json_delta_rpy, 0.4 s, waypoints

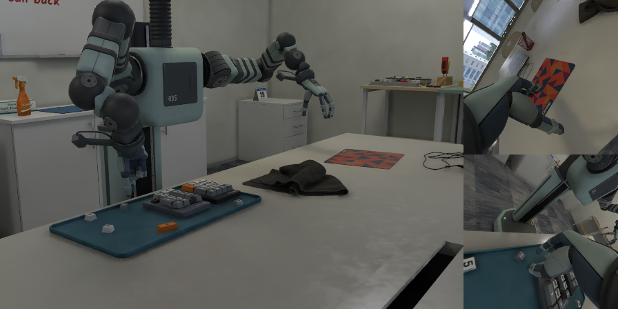R 374 -412 50, 0 1 -100, -62 79 1, 14, tips 12 21 104, 13 58 106, 5 37 62, -9 34 55. L 377 377 128, 1 0 -100, -100 8 -1, 77, tips 12 6 104, 17 -82 106, 4 -85 105, -11 -85 102. Base. Camera 1171 -1070 334, -61 77 -20, 78 62 -1

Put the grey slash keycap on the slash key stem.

{"right": {"position": {"x": -8.2, "y": -8.2, "z": -2.5}, "rotation": {"roll": 0.1, "pitch": 0.0, "yaw": 3.8}, "thumb": {"thumb_x": -0.1, "thumb_y": 0.1, "thumb_z": 0.0}, "index": {"index_x": 0.0, "index_y": -0.2, "index_z": 0.0}, "middle": {"middle_x": 0.0, "middle_y": 0.2, "middle_z": 0.1}, "ring": {"ring_x": 0.0, "ring_y": -0.2, "ring_z": -0.3}}, "left": {"position": {"x": 0.0, "y": 0.0, "z": -0.1}, "thumb": {"thumb_x": 0.1, "thumb_y": 0.5, "thumb_z": 0.2}, "index": {"index_x": 0.4, "index_y": -3.3, "index_z": -1.2}, "middle": {"middle_x": 0.1, "middle_y": 0.0, "middle_z": 0.2}, "ring": {"ring_x": -0.5, "ring_y": 0.4, "ring_z": -0.2}}}
